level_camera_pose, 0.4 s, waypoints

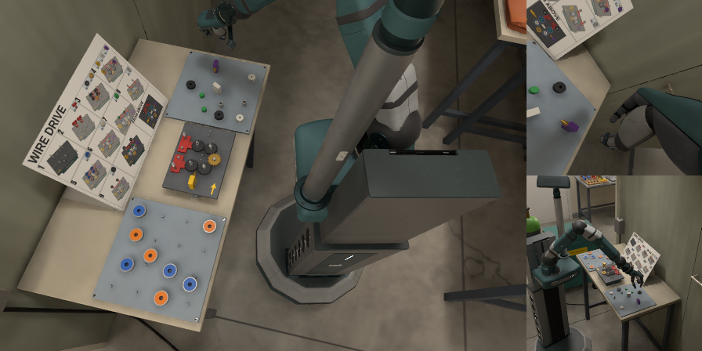R -115 799 829, 11 94 32, -94 0 35, 14, tips 15 27 125, 15 67 125, 6 44 74. Base. Camera 1827, 4 92 39, 100 -5 0
R471700457511594532406500535014t500500500i500500500m500500500 B500500500

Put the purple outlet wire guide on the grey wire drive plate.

R469708458511594532406500534014
